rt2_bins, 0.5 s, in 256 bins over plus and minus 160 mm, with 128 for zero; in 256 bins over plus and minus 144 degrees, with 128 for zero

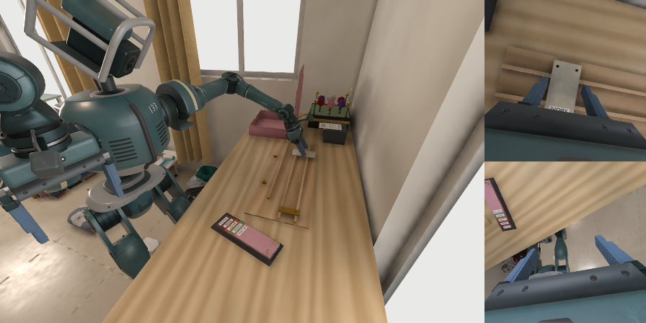R 321 -241 304, 0 0 -100, 0 -100 0, 110. L 419 611 39, 48 14 -86, 25 -97 -1, 65. Base. Camera 699 -300 563, -49 68 -54, 82 57 -3

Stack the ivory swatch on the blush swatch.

0 128 128 128 128 128 128 0 128 128 120 128 128 128 105 128 128 128
